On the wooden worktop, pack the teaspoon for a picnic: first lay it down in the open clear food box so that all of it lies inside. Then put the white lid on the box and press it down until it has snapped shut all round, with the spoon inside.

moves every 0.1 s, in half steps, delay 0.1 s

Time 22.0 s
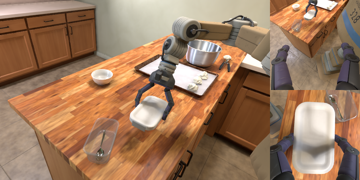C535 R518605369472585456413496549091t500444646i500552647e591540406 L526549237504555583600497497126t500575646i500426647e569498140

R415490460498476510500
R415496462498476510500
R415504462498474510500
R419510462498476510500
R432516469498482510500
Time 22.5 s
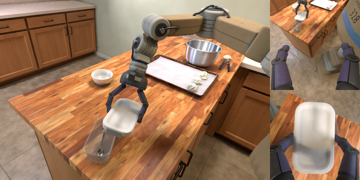C535 R494603358477582447404491527091t500444646i500552647e564534403 L526549237503555583600498497126t500575646i500426647e569498140

R447522475499486508500e436494471
R468524485499492504500
R483520493499498504500
R496512497500500502500
hold
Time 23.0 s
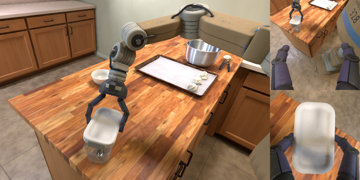C535 R481609352480580443402487515091t500444646i500552647e549533397 L526549237504555583600497497126t500575646i500426647e569498140

hold
hold
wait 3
R504496499
hold
hold
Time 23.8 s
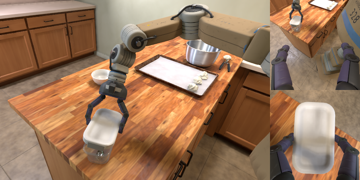C535 R481610353480580443402486515091t500444646i500552647e549533397 L526549237504555583600497497126t500575646i500426647e569498140

hold
R502508498500500498500
R502518498501498494500
R500520498
R500518498
R501510496
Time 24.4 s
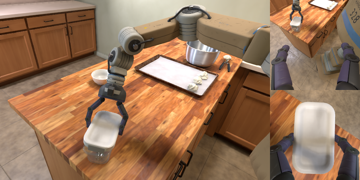C535 R481614353483581443402489514091t500444646i500552647e546534395 L526549237504555583600497497126t500575646i500426647e569498140

R497502493
R495500493
R495500493503500496500
R495502493505500493500
R497504493506500489500
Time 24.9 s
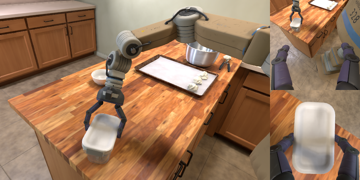C535 R480616352484581444402490514091t500444646i500552647e544535394 L526549237504555583600498497126t500575646i500426647e569498140

R499506496506500487500
R499504496508502489500
R501504496508502491500
R502504498506500491500
R502502498503500492500
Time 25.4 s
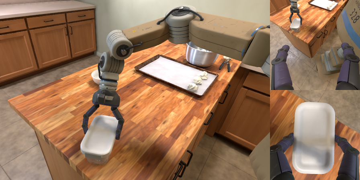C535 R478618351492585449401499515091t500444646i500552647e537534389 L526549237504555583600497497126t500575646i500426647e569498140

R502502498503500496500
hold
hold
hold
R502500498
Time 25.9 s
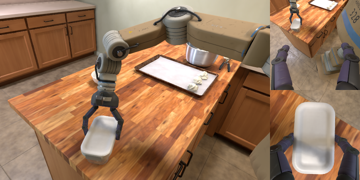C535 R479619351495587450401502515091t500444646i500552647e535534387 L526549237504555583600497497126t500575646i500426647e569498140

R502506498500500498500
R502508498
R504508499i500473498
R504510499
hold
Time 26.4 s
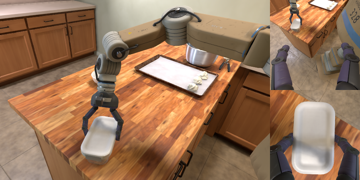C535 R478620351495587450401502514091t500443646i500551646e534535386 L526549237504555583600498497126t500575646i500426647e569498140

R504510499
hold
R504510499
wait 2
R504498501500500500500t500514501i500480500
R504496499t500505501i500493501
R504500499500500498500t500499500i500501500
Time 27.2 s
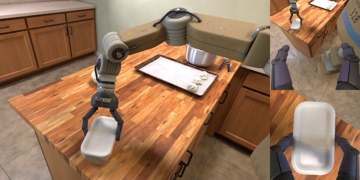C535 R478620351495586450401502514091t500443646i500551646e534535386 L526549237504555583600497497126t500575646i500426647e569498140

R504498499t500497500i500503500
R504488499t500495500i500505500
R504472499t500484499i500518500
R504454501t500489500i500519499
R503440505t500495501i500513500
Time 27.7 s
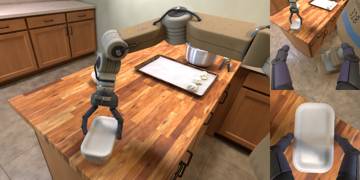C535 R478618351495587450401503515106t500435646i500558647e535534386 L526549237504555583600497497126t500575646i500426647e569498140

R506428515498500500500t500500501i500504500
R506418527496500499500
R507420542494500499500
R508426550494500501500
R508438548494498501500
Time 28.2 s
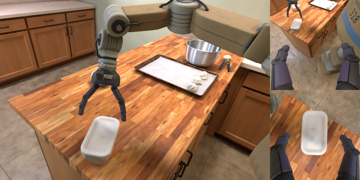C535 R479599357495585448401503515126t500428646i500571647e538526388 L526549237504555583600497497126t500575646i500426647e569498140

R507454542496498499500
R507466532
R505476519498500500500e485484481
R505486509e490488486
hold
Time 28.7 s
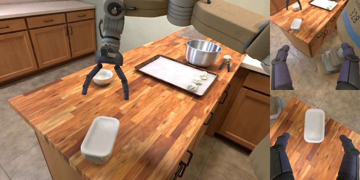C535 R480588368494583444401503514126t500428646i500571647e536519385 L526549237504555583600497497126t500575646i500426647e569498140

hold
hold
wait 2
R505498497
hold
hold
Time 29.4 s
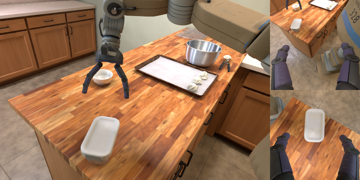C535 R480588368495583444401503514126t500428646i500571647e535519385 L526549237504555583600497497126t500575646i500426647e569498140

hold
hold
hold
hold
hold
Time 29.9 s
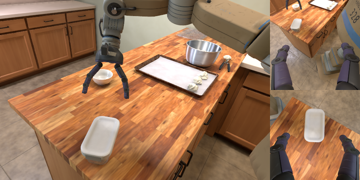C535 R480588368495583444401503514126t500428646i500571647e536519385 L526549237504555583600497497126t500575646i500426647e569498140

hold
hold
hold
hold
hold
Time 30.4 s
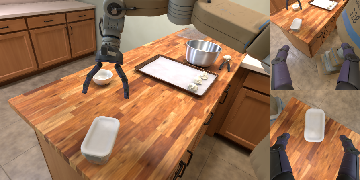C535 R480588368495583444401503514126t500428646i500571647e536519385 L526549237504555583600497497126t500575646i500426647e569498140

done
